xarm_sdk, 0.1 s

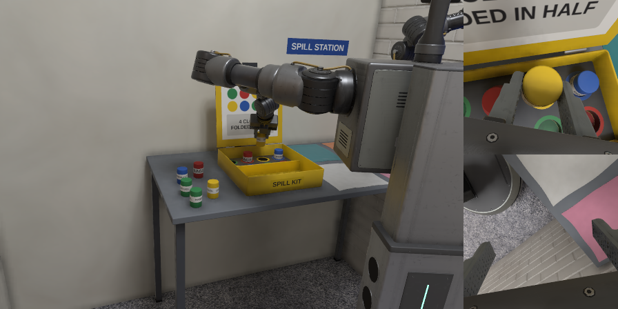R 410 -110 1101, 0 -1 -100, 100 -8 0, 110. L 575 357 938, 64 0 -77, 0 -100 0, 39. Base. Camera -846 469 1340, 94 1 -33, 2 -100 4
right.set_servo_cartesian([409.7, -109.6, 1101.3, -179.9, 0.3, 85.2])
right.set_gripper_position(850)
left.set_servo_cartesian([574.5, 357.4, 937.8, -179.7, -40.0, -0.2])
left.set_gripper_position(300)
base.move(0.0, 0.0, 0.0)

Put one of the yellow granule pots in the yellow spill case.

right.set_servo_cartesian([409.4, -109.3, 1101.7, -179.9, 0.3, 85.1])
left.set_servo_cartesian([582.3, 343.1, 919.6, -180.3, -40.3, 1.7])
left.set_gripper_position(282)
